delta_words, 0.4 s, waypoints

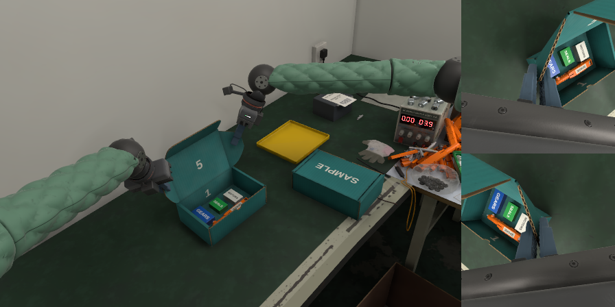R -52 637 941, -48 86 -16, 7 22 97, 6. L -247 638 743, 16 86 48, 97 -22 7, 7. Base. Camera 1557, -6 59 81, 99 10 0

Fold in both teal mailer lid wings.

R left 9 up 4 near 27 tipaway 7 cw 29 tipright 7 open 2 L right 27 up 5 away 11 tipnear 7 ccw 29 tipleft 7 open 1
